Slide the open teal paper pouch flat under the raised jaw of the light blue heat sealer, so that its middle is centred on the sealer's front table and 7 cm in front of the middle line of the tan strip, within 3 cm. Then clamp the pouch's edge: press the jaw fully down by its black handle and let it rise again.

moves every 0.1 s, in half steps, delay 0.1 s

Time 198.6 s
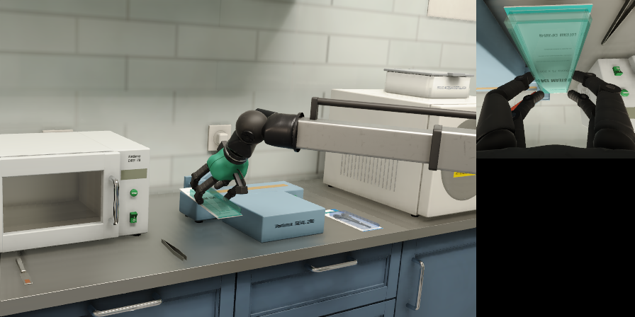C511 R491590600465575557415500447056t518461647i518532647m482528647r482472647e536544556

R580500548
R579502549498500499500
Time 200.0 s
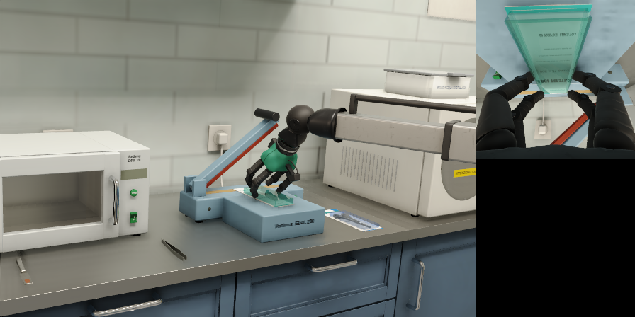C511 R523596639470583547415500447056t518461647i518533647m482528647r482472647e562544596

R491500514
hold
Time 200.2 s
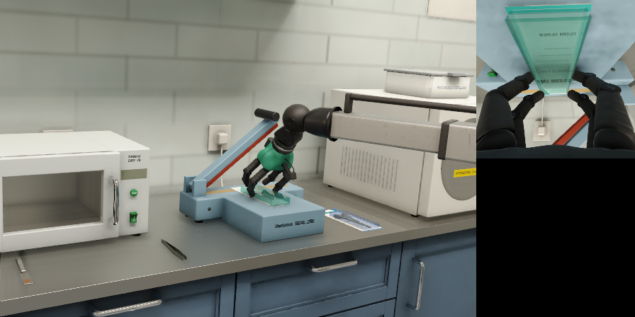C511 R521596641470583547415500447056t518461647i518533647m482528647r482472647e560544599

hold
hold
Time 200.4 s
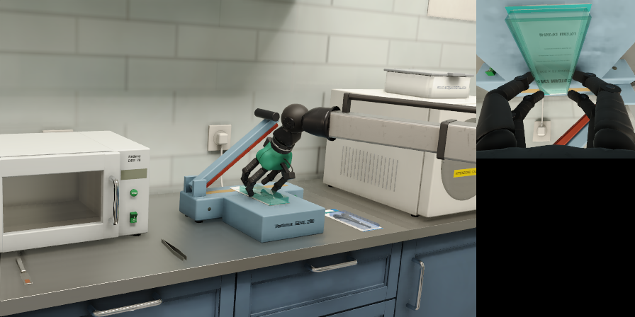C511 R521596642470583547415500447056t518461647i518533647m482528647r482472647e559544599

Rt500502500i500497500
Rt500501500i500499500
Rt500499500i500501500m500501500r500499500
Rt500498500i500502500m500503500r500497500
Rt500496500i500503500m500504500r500496500
Rt500495500i500504500m500505500r500495500
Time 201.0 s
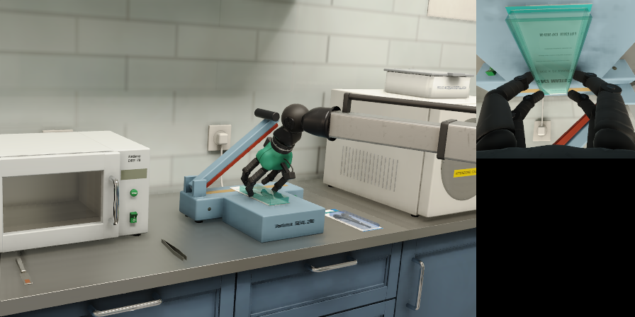C511 R521596642470583547415500447059t518460647i518534647m482529647r482471647e560544599

Rt500490500i500512500m500516500r500484500
Rt500494500i500510499
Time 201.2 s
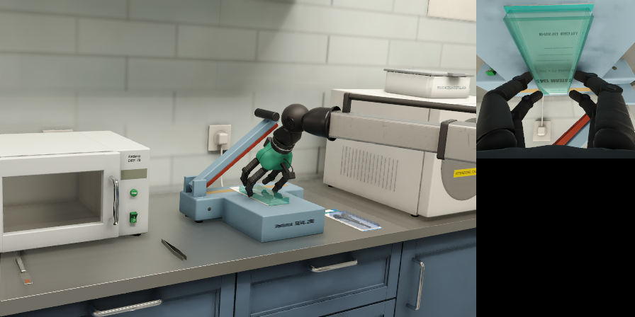C511 R521596642470583547415500447062t518458647i518535647m482531647r482469647e560544599

Rt500499500
Rt500503499
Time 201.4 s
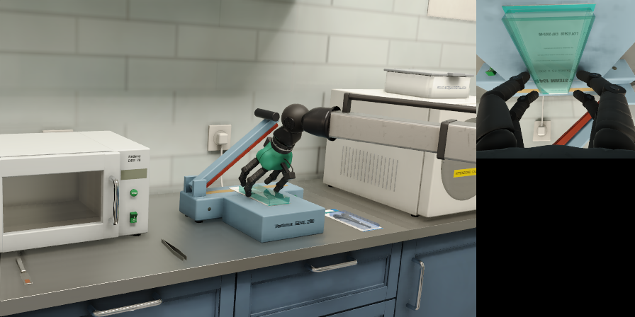C511 R521596642470583547415500447076t518451647i518543647m482542647r482458647e560544599

Rt500503500
hold
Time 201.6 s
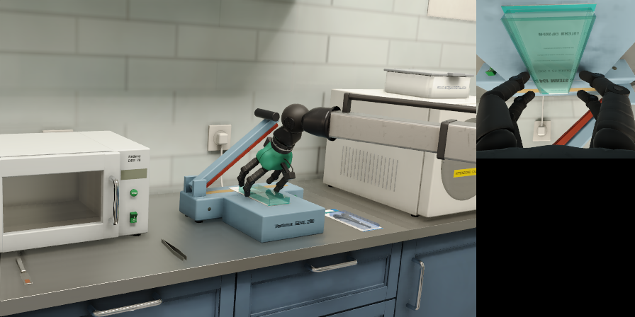C511 R521596642470583547415500447076t518453647i518546647m482546647r482454647e560544599

hold
R500496500
R500482500e499482502
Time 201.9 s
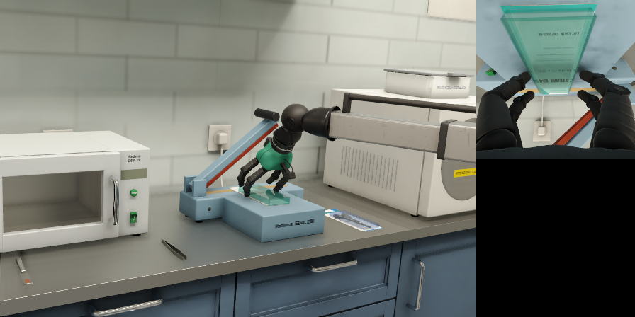C511 R521596642470583547415500447076t518454647i518546647m482546647r482454647e560544599

R500466500e500466500
R500452500e501458498
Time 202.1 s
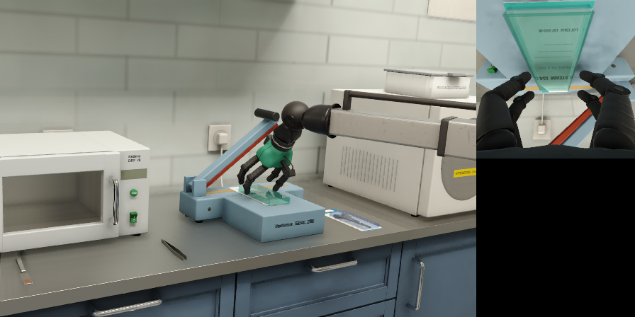C511 R521593642470583547415500447076t518454647i518546647m482546647r482454647e560543599

R500448500e503456497
R500448500498500499500e503458497
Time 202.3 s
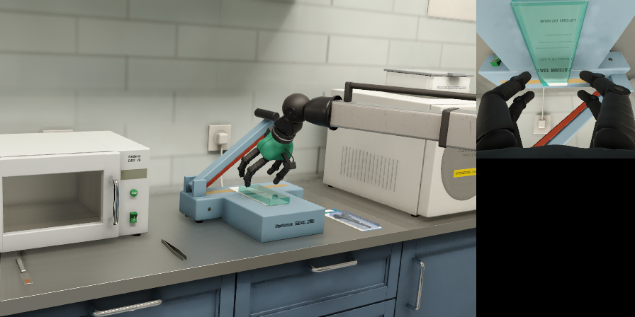C511 R521588642470583547415500447076t518454647i518546647m482546647r482454647e560538599

R500456500e499458502
R500470500e496466505
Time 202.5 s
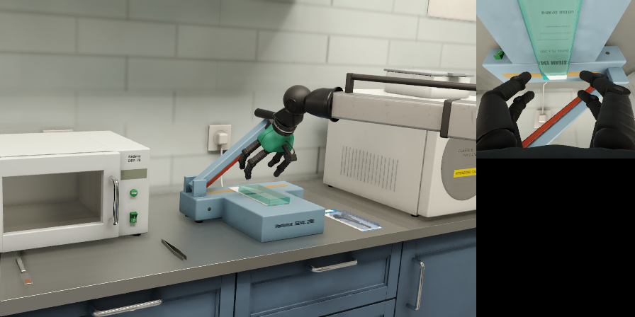C511 R521583642470583548415500447076t518454647i518546647m482546647r482454647e560533599

hold
hold
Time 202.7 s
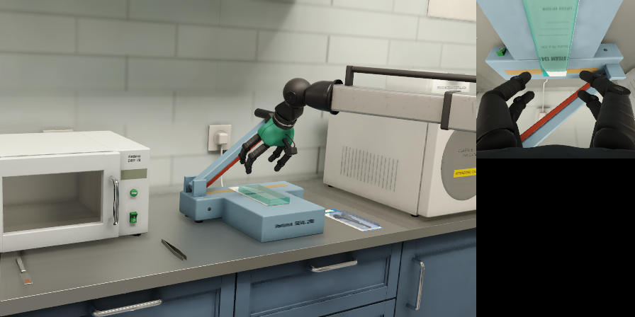C511 R521580642471583547415500447076t518454647i518546647m482546647r482454647e559529599

hold
hold
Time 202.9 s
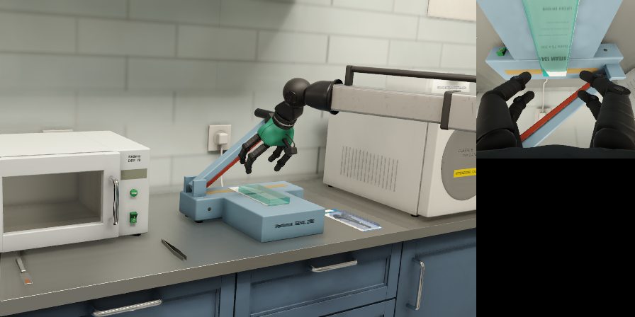C511 R521580642471583547415500447076t518454647i518546647m482546647r482454647e559529599

R507488498509500505500t500502500i500497500m500498500r500502500
R514474499520500511500t500505500i500495500m500495500r500505500
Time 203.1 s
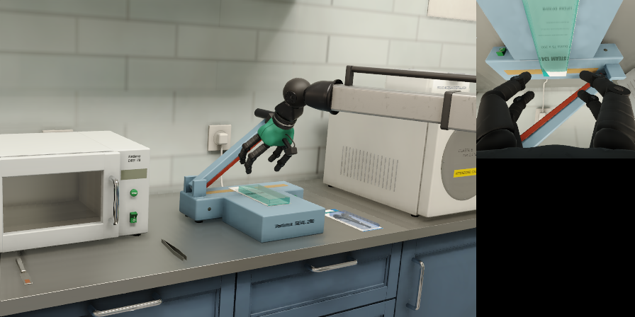C511 R521580642471583547415500447076t518454647i518546647m482546647r482454647e559529599

R521462497526500516500i500495500
R523454498529500519500t500504500i500495500m500495500r500505500
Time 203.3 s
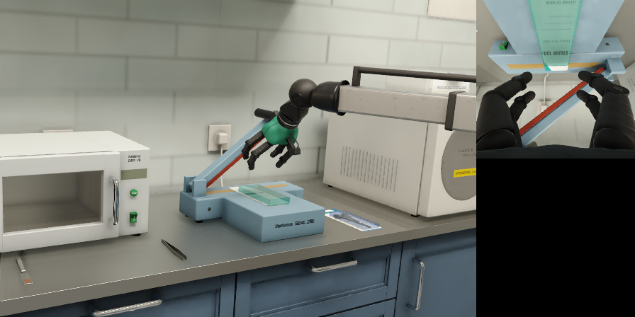C511 R523576642466577554415500447070t518457647i518543647m482543647r482457647e563529596

R523448498530500520500t500505500i500495500m500495500r500505500
R523442498530500520500t500505500i500495500m500495500r500505500
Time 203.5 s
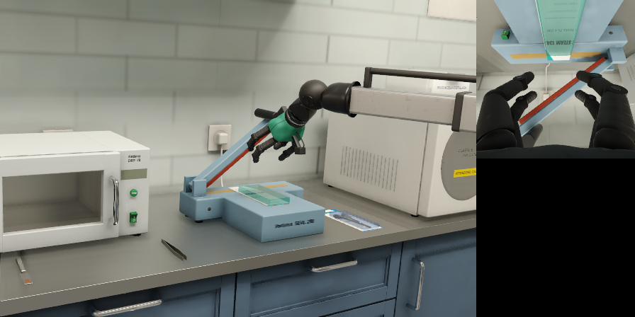C511 R525570642461568562415500447065t518459647i518540647m482541647r482459647e569529591

R523438498532500518500t500505500i500495500m500495500r500505500
R523436501532500518500t500505500i500495500m500495500r500505500
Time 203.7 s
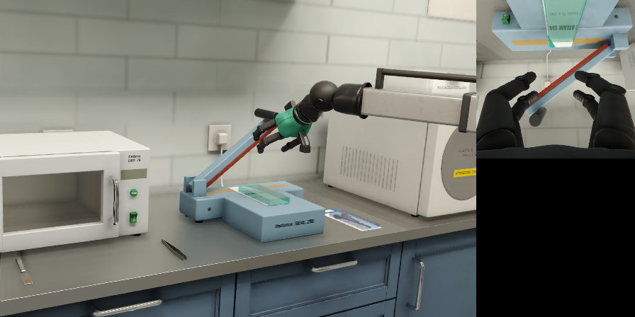C511 R527565642457560568415500447060t518462647i518538647m482539647r482461647e574529587

R523434506530500520500t500505500i500495500m500495500r500505500
R522430511532500521500t500505500i500495500m500495500r500505500
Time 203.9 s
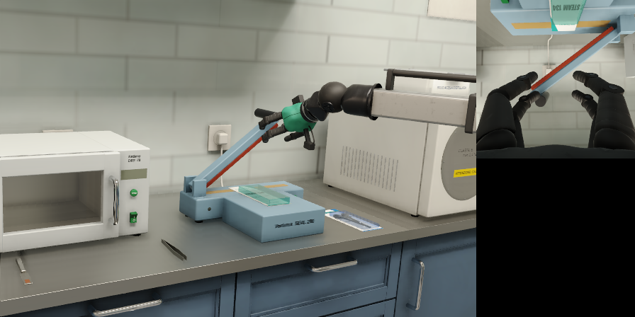C511 R530556643453545576415500447053t518466647i518535647m482535647r482465647e579529583

R522428518533500520500t500506500i500495500m500495500r500505500
R518430528532500518500t500506500i500495500m500495500r500505500
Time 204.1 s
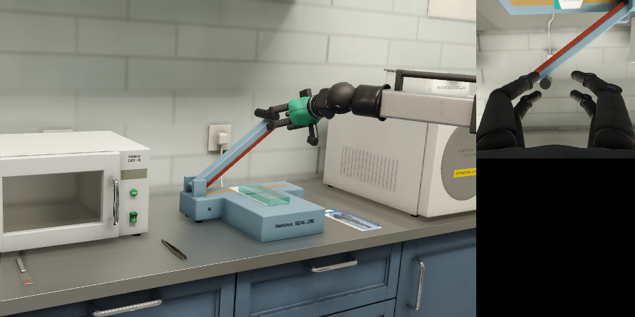C511 R532548644450532580415500447047t518469647i518532647m482532647r482468647e583529581

R503444547524500515500t500506500i500495500m500494500r500506500
R485460563517500511500t500506500i500495500m500494500r500506500
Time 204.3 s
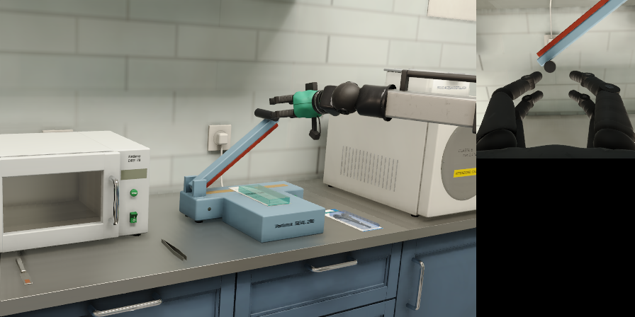C511 R534542647448522582415500447042t518472647i518530647m482530647r482470647e587529582

R472480562t500506500i500495500m500494500r500506500
R470494555t500506500i500495500m500494500r500506500
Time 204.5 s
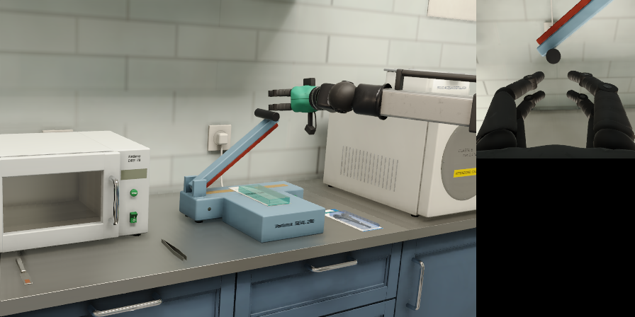C511 R532538653447515584416500446036t518475647i518527647m482527647r482473647e585529587

R473500545t500506500i500495500m500494500r500506500
R479502535t500506500i500495500m500494500r500506500
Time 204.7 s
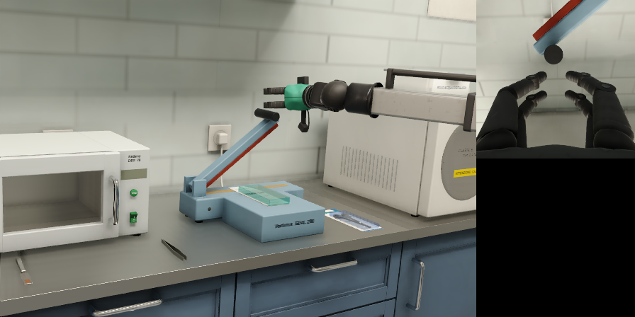C511 R528537661447514584415500447027t518480647i518523647m482523647r482477647e582529593

R489502517500500500500t500506500i500495500m500494500r500506500
Rt500506500i500495500m500494500r500506500
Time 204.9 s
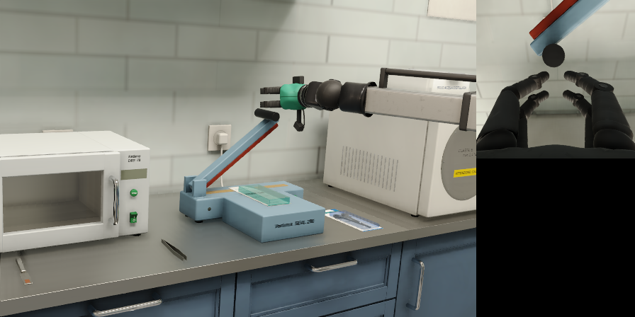C511 R526537664447514584415500447021t518484647i518521647m482519647r482481647e579529597

R500500500t500506500i500495500m500494500r500506500
Rt500506500i500495500m500494500r500506500
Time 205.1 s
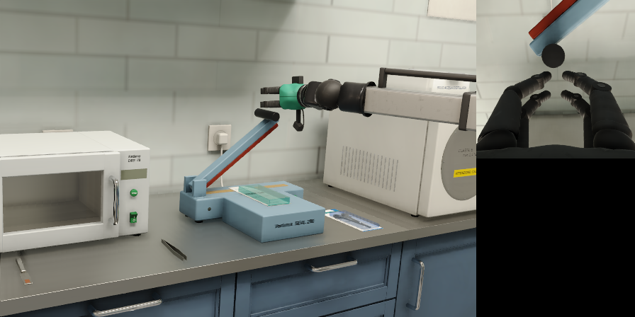C511 R526537664447514584415500447014t518487647i518518647m482516647r482484647e579529597

Rt500506500i500495500m500494500r500506500
Rt500506500i500495500m500494500r500506500
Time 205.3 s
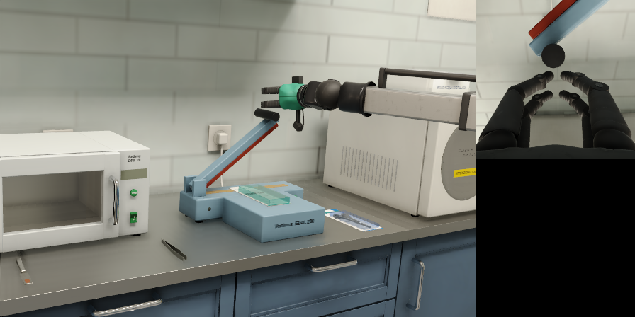C511 R526537664447514584415500447008t518491647i518515647m482512647r482488647e578529598

R502504501498500499500i500495500m500494500r500506500
R508520506491500495500i500495500m500494500r500506500
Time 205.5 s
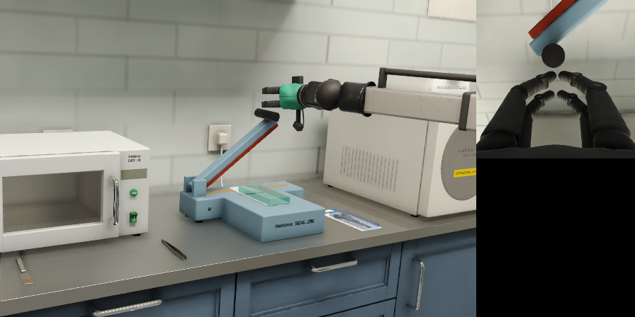C511 R526538664447514584415500447001t518495647i518512647m482509647r482491647e578529598

R517540514483500489500i500495500
R526556522476500485500i500494499m500497499r500503499
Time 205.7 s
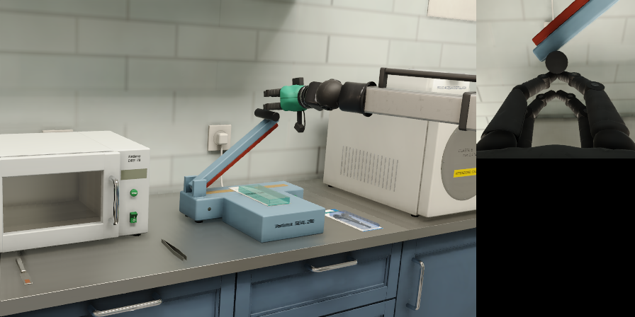C511 R527541665448520583415500447000t518496647i518510647m482507648r482493648e579529598

R531564528473500483500t500504498i500495498m500493497r500507497
R530568527471500481500t500508496i500490495m500487494r500513494
